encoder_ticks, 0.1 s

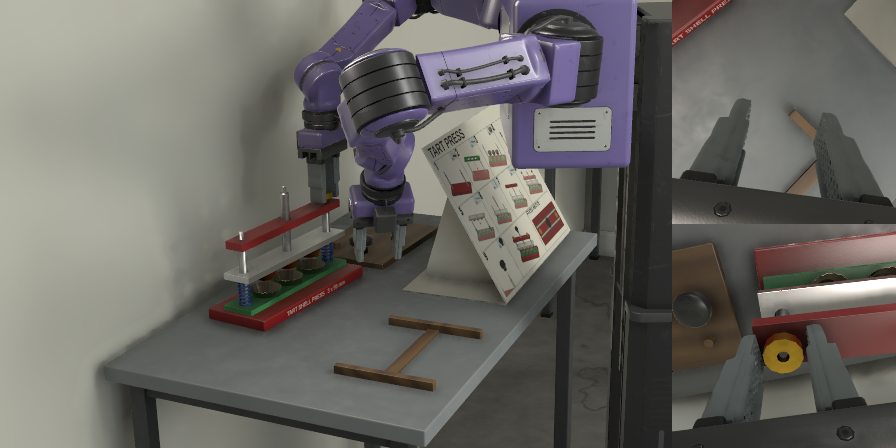R joints 105 52 58 116 67 79 -116, 440 -199 161, 0 1 -100, 42 91 1, 35. L joints 95 44 57 133 49 50 7, 332 39 134, 9 -41 -91, -98 -22 0, 50. Torso joints 828. Base. Camera 234 1738 723, 9 -95 -30, -100 -8 -4
3239,2637,2703,3366,2810,2949,728,35,3124,2547,2699,3563,2604,2612,2132,50,828,0,0,2048

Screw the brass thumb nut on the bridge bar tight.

3270,2618,2667,3366,2833,2928,376,0,3123,2547,2698,3563,2603,2612,2132,50,828,0,0,2048
